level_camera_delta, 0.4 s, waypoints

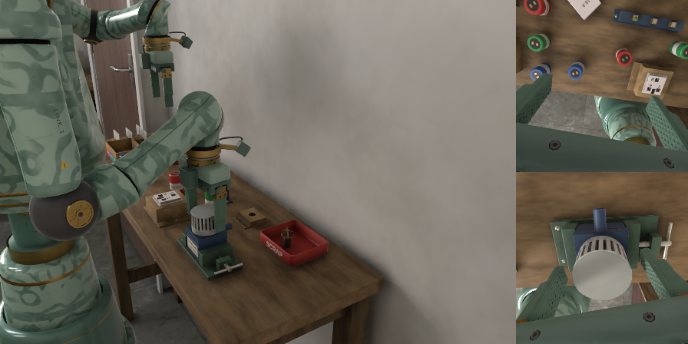R -105 419 769, -1 100 -1, 66 0 -75, 85. L -250 255 1114, 1 100 0, 46 0 -89, 110. Camera 510, 0 39 92, 100 0 0

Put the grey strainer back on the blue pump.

R493419494501500499500 L500500500
